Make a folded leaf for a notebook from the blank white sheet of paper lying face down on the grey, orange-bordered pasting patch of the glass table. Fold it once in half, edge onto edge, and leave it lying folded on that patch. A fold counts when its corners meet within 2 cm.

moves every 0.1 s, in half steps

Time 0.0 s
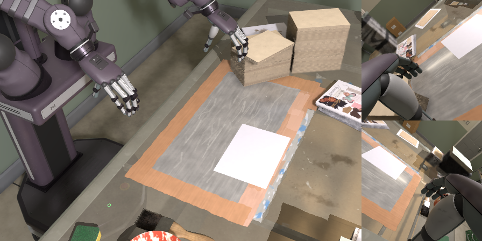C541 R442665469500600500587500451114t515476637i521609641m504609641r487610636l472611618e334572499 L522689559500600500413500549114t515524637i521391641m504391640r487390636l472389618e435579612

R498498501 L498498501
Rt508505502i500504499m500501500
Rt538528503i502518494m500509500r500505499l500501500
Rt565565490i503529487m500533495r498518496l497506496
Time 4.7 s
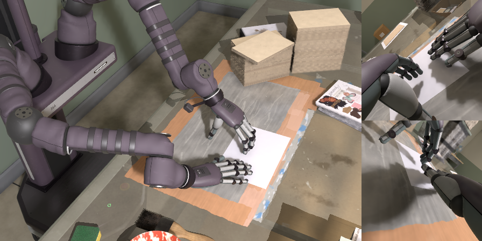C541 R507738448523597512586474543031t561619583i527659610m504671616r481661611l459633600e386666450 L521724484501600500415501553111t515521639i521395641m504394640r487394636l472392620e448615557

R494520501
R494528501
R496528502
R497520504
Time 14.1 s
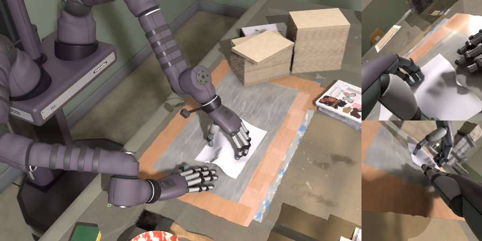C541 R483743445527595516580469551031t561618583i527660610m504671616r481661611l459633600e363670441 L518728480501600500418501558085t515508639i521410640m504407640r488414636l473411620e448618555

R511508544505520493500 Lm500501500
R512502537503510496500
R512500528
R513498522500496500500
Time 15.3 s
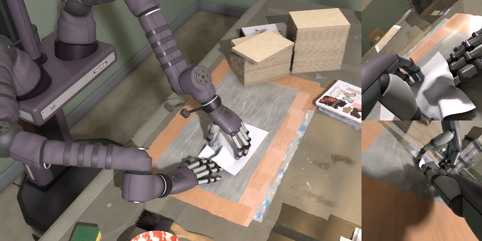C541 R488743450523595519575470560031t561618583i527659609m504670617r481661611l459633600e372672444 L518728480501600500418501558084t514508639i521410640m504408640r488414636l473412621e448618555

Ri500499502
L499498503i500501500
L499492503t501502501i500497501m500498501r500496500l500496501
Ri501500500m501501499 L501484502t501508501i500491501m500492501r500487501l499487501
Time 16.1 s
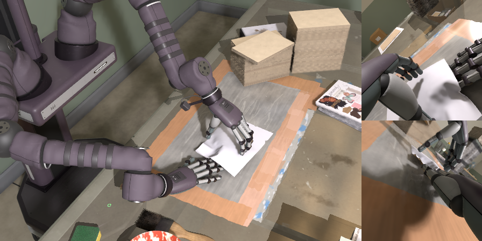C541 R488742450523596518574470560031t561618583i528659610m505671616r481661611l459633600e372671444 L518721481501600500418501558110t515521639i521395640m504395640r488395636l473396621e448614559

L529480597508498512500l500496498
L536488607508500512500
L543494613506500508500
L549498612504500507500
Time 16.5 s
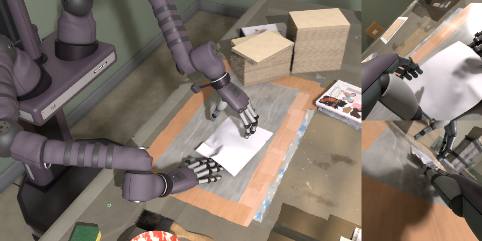C541 R488742450523596518574470560031t561618583i527659610m505670616r481661611l459633600e372671444 L525719500494600504418493557112t515522638i521395641m504395641r488394636l472392619e455610572

L548514597502500504500
L542528575
L528528546
L514518524
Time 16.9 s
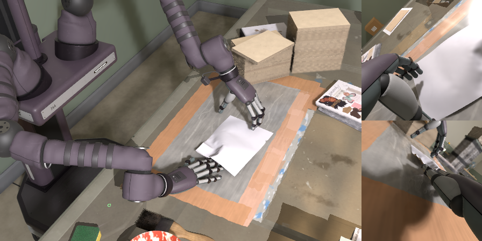C541 R488742450523596518574471560031t561618583i527659610m505670616r481661611l459633600e372671444 L531723512493600505418491557112t515522638i521395641m504395641r488394636l472392619e460610579

hold
hold
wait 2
L504502504500502500500
L511504508
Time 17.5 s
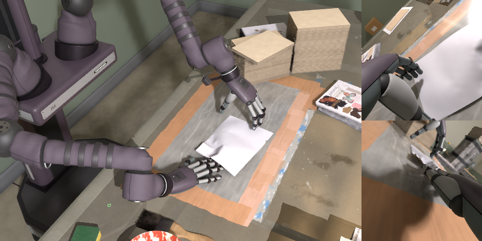C541 R488742450523596518574471560031t561618583i527659610m505670616r481661611l459633600e372671444 L532723512493600505419492557112t515522638i521395641m504395641r488394636l472392619e460611579

L514510511500504500500
L513514509
L507518505
R499498503 L502520504
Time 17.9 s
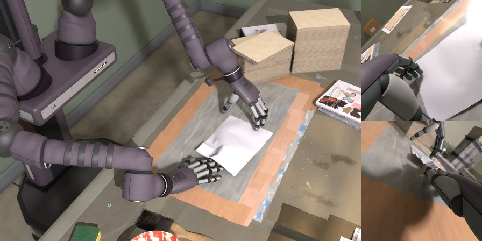C541 R488742450523596518574471560031t561618583i527659610m505670616r481661611l459633600e372671444 L534726514493600505420491559112t515522638i521395641m504395641r488394636l472392619e462614580

R506492508497502504500 L499514503
R513482513495502507500
R519468520495502507500 Lm500498500
R516456523493500508500
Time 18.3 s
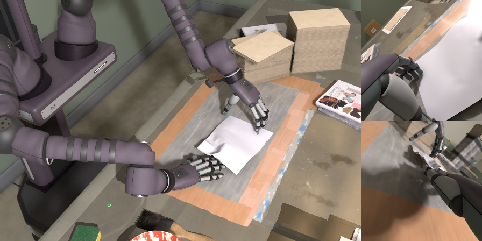C541 R490740452521596516576474560031t561618583i527659610m505670616r481661611l459633600e374668445 L535726513494600504420493559111t515522638i521395641m504396640r488394636l472392619e462614579

R514440524492500511500 Lm500497501
R517426530489500514500
R523418538487500518500
R529416544482500522500 Lm500497501
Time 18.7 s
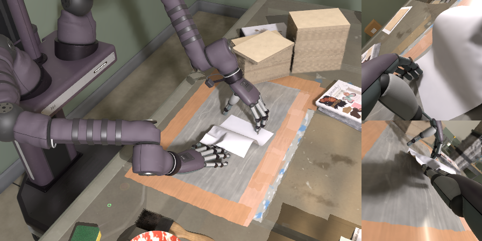C541 R493730456513599511577483561031t561618583i527659610m505670616r481661611l459633600e379656445 L535726513494600504420493559111t515522638i521395641m504396640r488394636l472392619e462614579

R533420553479500526500e564412538
R538424557476500528500e578422548
R542434562477500530500
R546446564477500530500 Lm499496501
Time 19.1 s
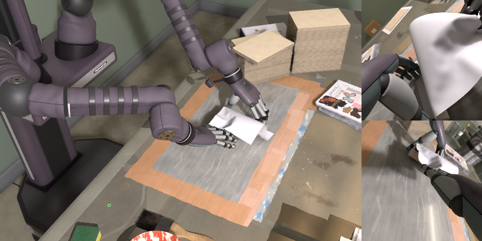C541 R498718464498600499578503562031t561618583i527659610m505670616r481661611l459633600e390642453 L535726513494600504420493559111t515522638i521395641m504395640r488394636l472392619e462614579

R545462563479500526500
R539476556481500521500
R526486538488500513500
hold
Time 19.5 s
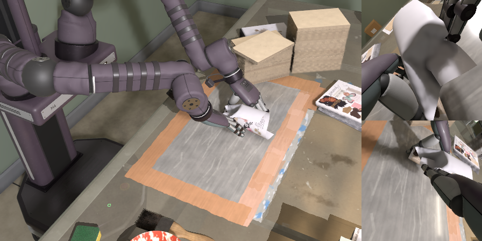C541 R504713473485598488577519561031t561618583i527659610m505670616r481661611l459633600e402637463 L535726513494600504420493559112t515522638i521395641m504394640r488394636l472392619e462614579

Lm500497501
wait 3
R499500503
hold
R498500501
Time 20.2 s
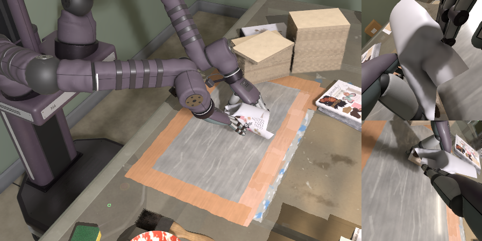C541 R504713474484598487577520561031t561618583i527659610m505670616r481661611l459633600e403637464 L535726513494600504420493559112t515522638i521395641m504394640r488394636l472392619e462614579

R498500501 Lm500498501
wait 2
R486504485504500496500
R473510469510500488500
R460522451516500479500
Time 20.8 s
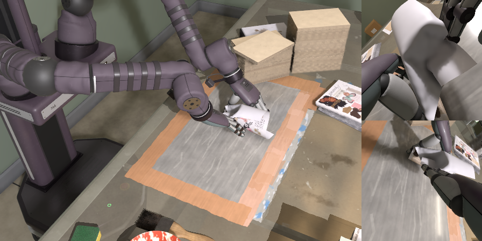C541 R503714472486599489577517561031t561618583i527659610m505670616r481661611l459633600e401638462 L535726513494600504420493559112t515522638i521395641m504394640r488394636l472392619e462614579

R454534445520500472500e418538429 Lm499498501
R453548441524500468500e410564427
R455556442526500467500 Le514514511
R461560445526500467500
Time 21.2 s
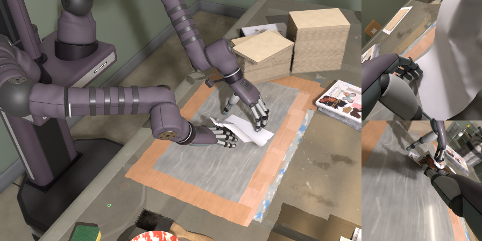C541 R497721463503600502578496562031t561618583i527659610m505670616r481661611l459633600e386646450 L535726513494600504420493559112t515522638i521395641m504394640r488394636l472392619e462614579

R467560452523502470500
R474554462519502475500 Lm500498501
R478546469515500481500
R486530480
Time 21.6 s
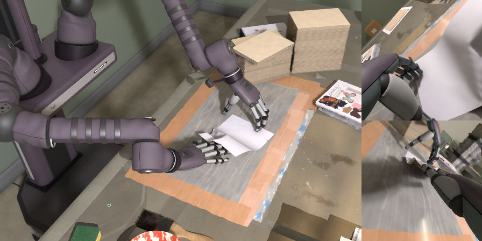C541 R493730456518597514576477560031t561618583i527659610m505670616r481661611l459633600e376660444 L535726513494600504420493559112t515522638i521395641m504394641r488394636l472392619e462614579

hold
Lm501498501
hold
hold
hold
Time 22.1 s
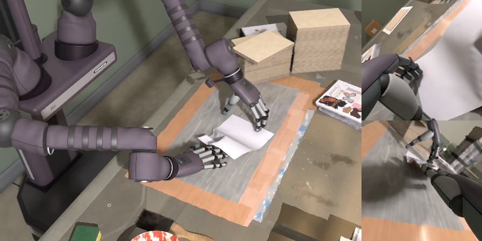C541 R492732455520597516576474560031t561618583i527659610m505670616r481661611l459633600e375663444 L535726513494600504420493559112t515522638i521395641m504394641r488394636l472392619e462614579

R506498508504500491500
R512496514512500483500 Lm500499501
R518492522515500481500
R521488528515500481500
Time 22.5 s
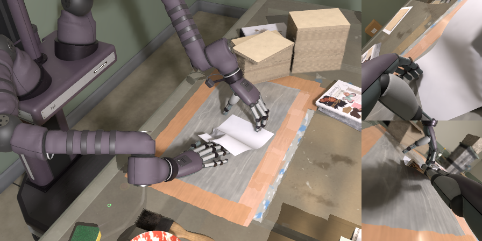C541 R495731457528594522573465558031t561618583i527659610m505670616r481661611l459633600e374667444 L535726513494600504420493559112t515522638i521395641m504394641r488394636l472392619e462614579

R525480532511500486500
R527476536508502489500
R526472538503500496500
R522474536499500503500
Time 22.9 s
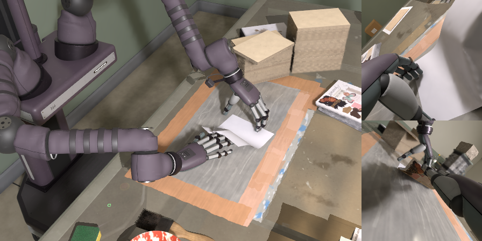C541 R499728463532591526571459556031t561618583i527659610m505670616r481661611l459633600e375669445 L535726513494600504420493559112t515522638i521395641m504394641r488394636l472392619e462614579

R513480527496500504500
Lm500499500
hold
hold
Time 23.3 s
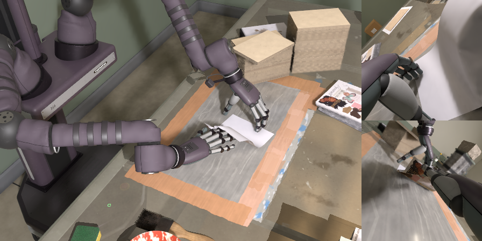C541 R500726465531592524572461557031t561618583i527659610m505670616r481661611l459633600e377665445 L535726513494600504420493559112t515522638i521395641m504394640r488394636l472392619e462614579

hold
R505486511495500507500
R513472522489500514500
R519460533482500522500e549422518 Lm501499501
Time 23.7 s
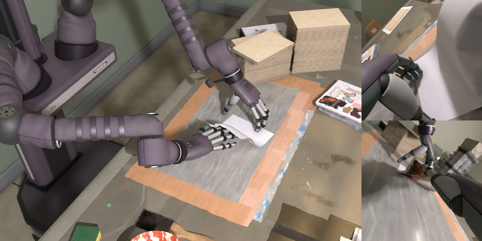C541 R501724467526594521574466558031t561618583i527659610m505670616r481661611l459633600e379661446 L535726513494600504420493559112t515522638i521394641m504394640r488394636l472392619e462614579

R520456535477500530500e562408529
R518454531472500534500e569408539
R516454528471500537500
R515460526471500537500
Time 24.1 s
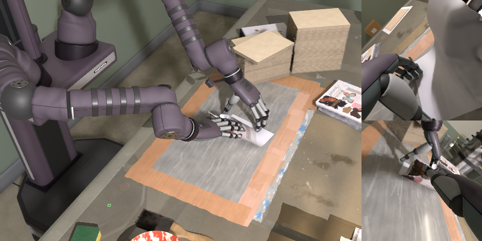C541 R503717471507600506578490562031t561618583i527659610m505670616r481661611l459633600e389646451 L535726513494600504420493559112t515522638i521395641m504394640r488394636l472392619e462614579

R514466524471500537500 Lm500500502
R513474522471500537500
R512480519472500534500
R509486513480500523500
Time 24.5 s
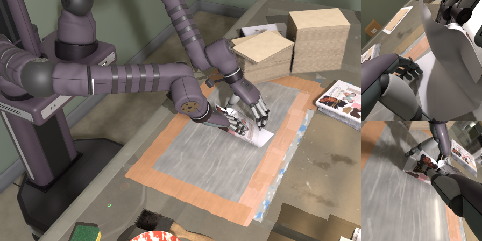C541 R505713474487599490577516561031t561618583i527659610m505670616r481661611l459633600e401638462 L535726513494600504420493559112t515522638i521395641m504395641r488394636l472392619e462614579

R504492507488500513500
hold
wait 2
Lm499499500
R498496501
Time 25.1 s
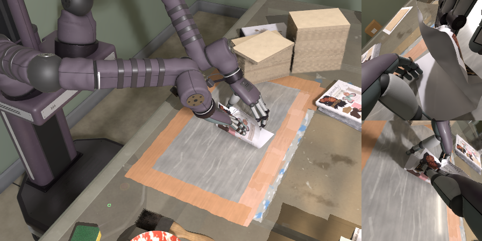C541 R505713474484598487577521561031t561618583i527659610m505670616r481661611l459633600e404637466 L535726513494600504420493559112t515522638i521395641m504395641r488394636l472392619e462614579

R497486504500502500500
R496474506500504500500 Lm500499501
R499464507
R503462510 L493506504
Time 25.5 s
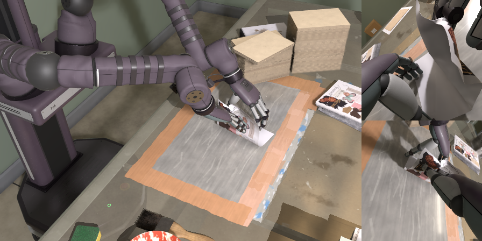C541 R505711475484598487577521560031t561618583i527659610m505670616r481661611l459633600e404634466 L535726513494600504420493559112t515522638i521395641m504394640r488394636l472392619e462614579

R511470517500502500500 L493494504
R517484525 L496480506502502504500
R520502530501500497500 L510466515501508502500
R520520530502500495500 L527456527501512502500m500501500
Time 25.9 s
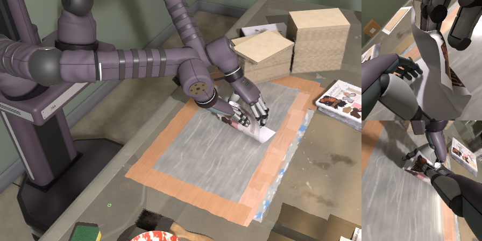C541 R507707478484598488578521559031t561618583i527659610m505670616r481661611l459633600e406633468 L535724514493600505421492560112t515522638i521395641m504393641r488394636l472392619e463614583

R516536528505500493500 L538454539500512500500m500501499
R513550521506500490500e505536493 L544458547500510500500
R506558513508500489500e499542485 L543464550
R502560508508500489500e493544481 L539474547
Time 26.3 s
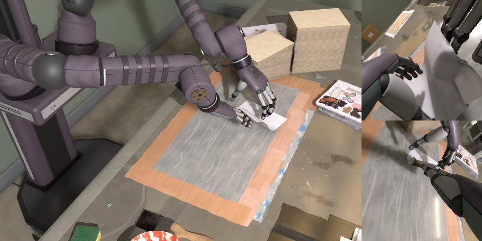C541 R510714482488599491579515560031t561618583i527659610m505670616r481661611l459633600e407638467 L542717521494600505424492565112t515522638i521395641m504394640r488394636l472392619e467615593

R499556503508500489500 L526482534
R498550501508500489500 L513490518
R498534501
R498518501504500494500
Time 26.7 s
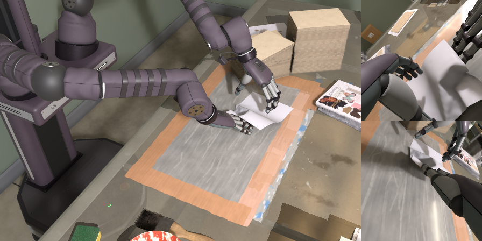C541 R511723482493600495579508560031t561618583i527659610m505670616r481661611l459633600e405643464 L545715525494600505425492565112t515522638i521395641m504394640r488394636l472392619e469616597

hold
hold
hold
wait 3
R496496500 L496498497
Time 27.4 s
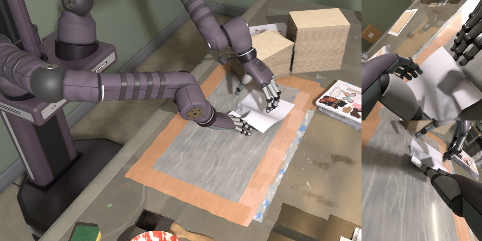C541 R511724483495600496580506560031t561618583i527659610m505670616r481661611l459633600e404644464 L546715525494600505425492565112t515522638i521395641m504394640r488394636l472392619e469616597

hold
hold
hold
hold
R499516498508498489500 L507506519500492500500
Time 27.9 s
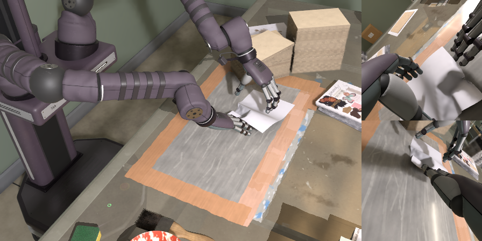C541 R510724482495600496580506560031t561618583i527659610m505670616r481661611l459633600e404643464 L545715525494600505425492565112t515522638i521395641m504394640r488394636l472392619e469616597

R501532497518496478500 L515514535500488500500
R501546497527496469500 L522526545500488500500
R504548500529496463500 L522534545500492500500
R508548503529494463500 L520540535
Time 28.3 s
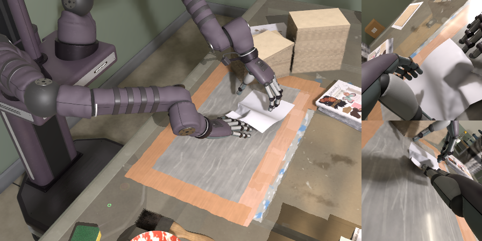C541 R512730483509599508578487562031t561618583i527659610m505670616r481661611l459633600e399653458 L549719531493600505421492561112t515522638i521395641m504394640r488394636l472392619e469617598

R511548504529494463500 L514542524
R515546504529496463500 L506540513
R514544506529496463500 L503532505
R511530504521498474500 L499520503
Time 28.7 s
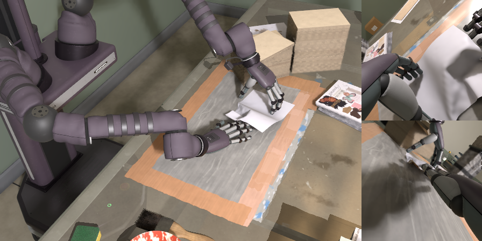C541 R515738485529592525570462560031t561618583i527659610m505670616r481661611l459633600e394672456 L551726534493600505420491560112t515522638i521395641m504394640r488394636l472392619e471621598

R503516501 L496510502
R494504492 L488508495
R483500484 L479508486
R470500472 L468506471m501499501e494498479
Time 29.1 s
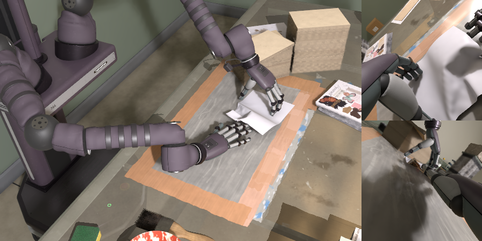C541 R515740484534589530568455558031t561618583i527659610m505670616r481661611l459633600e392679456 L550726533494600504420493560112t515522638i521394640m503395640r488394636l472392619e470620596

R461498462 L456506462
R454498454 L449506452
R450496449e453510479 L443506448
R446498446e452512479 L441506445
